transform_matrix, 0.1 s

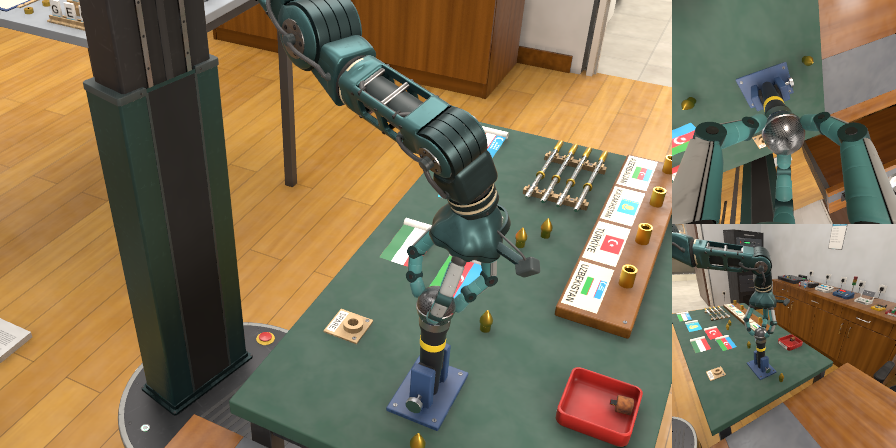R 617 -117 177, -16 -24 -96, -53 -80 29, 44, tips 0 -31 152, 26 15 152, -26 15 152. Camera 1041 -802 870, -54 61 -58, 75 66 -1
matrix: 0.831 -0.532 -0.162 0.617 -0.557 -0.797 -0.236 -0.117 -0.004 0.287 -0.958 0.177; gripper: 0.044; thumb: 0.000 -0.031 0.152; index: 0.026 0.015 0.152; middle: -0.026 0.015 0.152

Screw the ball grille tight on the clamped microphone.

matrix: 0.464 -0.849 -0.254 0.618 -0.886 -0.445 -0.133 -0.118 0.000 0.287 -0.958 0.177; gripper: 0.030; thumb: 0.000 -0.013 0.146; index: 0.006 0.004 0.143; middle: -0.006 0.004 0.142
